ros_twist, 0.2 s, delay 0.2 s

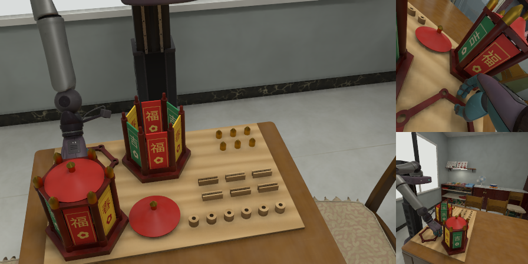R 517 -278 825, 0 0 -100, 100 0 0, 21, tips 15 29 124, 23 65 125, 6 65 125, -10 40 66, -21 39 60. Base. Camera 1427 -115 1756, -74 15 -65, 19 98 0

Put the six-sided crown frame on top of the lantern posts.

twist: {linear: {x: -0.002, y: 0.000, z: 0.001}, angular: {x: 0.00, y: 0.00, z: 0.00}}
gripper: {position: 0.008}
thumb: {thumb_x: 0.000, thumb_y: 0.017, thumb_z: 0.000}
index: {index_x: 0.000, index_y: -0.016, index_z: 0.000}
middle: {middle_x: 0.000, middle_y: -0.016, middle_z: 0.000}
ring: {ring_x: 0.000, ring_y: 0.000, ring_z: 0.000}
little: {little_x: 0.000, little_y: 0.000, little_z: 0.000}
cmd_vel: {linear: {x: 0.000, y: 0.000}, angular: {z: 0.00}}
